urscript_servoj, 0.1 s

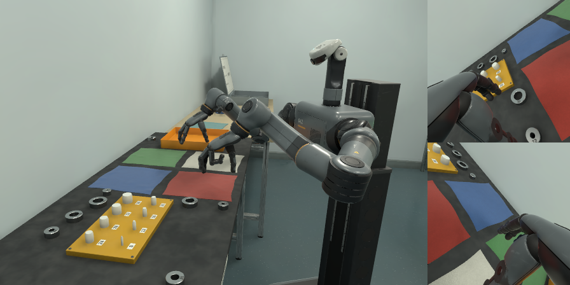R joints 8 58 11 132 54 -93 31, 503 -348 126, 0 0 -100, 100 0 0, 96, tips 17 -13 122, 29 106 124, 6 107 125, -18 107 121. L joints 60 66 -47 139 58 -87 69, 490 80 150, 0 0 -100, -98 22 -1, 80, tips 17 -1 125, 28 -97 125, 6 -97 125, -13 -41 66. Torso joints 566. Base. Camera 731 1030 523, -22 -94 -28, -98 22 2
servoj([0.1393, 1.0085, 0.1839, 2.2970, 0.9346, -1.6309, 0.5450]) # right
rq_move(0) # right
set_thumb([0.017, -0.013, 0.122]) # right
set_index([0.029, 0.106, 0.124]) # right
set_middle([0.006, 0.107, 0.125]) # right
set_ring([-0.018, 0.107, 0.121]) # right
servoj([1.0426, 1.1433, -0.8124, 2.4272, 1.0183, -1.5232, 1.2046]) # left
rq_move(43) # left
set_thumb([0.017, -0.001, 0.125]) # left
set_index([0.028, -0.097, 0.125]) # left
set_middle([0.006, -0.097, 0.125]) # left
set_ring([-0.013, -0.041, 0.066]) # left
set_torso([0.566])
set_base([0.000, 0.000, 0.0000])

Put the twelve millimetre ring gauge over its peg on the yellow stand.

servoj([0.1398, 1.0089, 0.1826, 2.2968, 0.9337, -1.6308, 0.5454]) # right
servoj([0.9806, 1.1491, -0.8541, 2.4688, 0.9387, -1.4804, 1.2050]) # left
rq_move(52) # left
set_thumb([0.017, 0.000, 0.124]) # left
set_index([0.028, -0.094, 0.124]) # left
set_middle([0.006, -0.093, 0.125]) # left
set_ring([-0.013, -0.040, 0.066]) # left
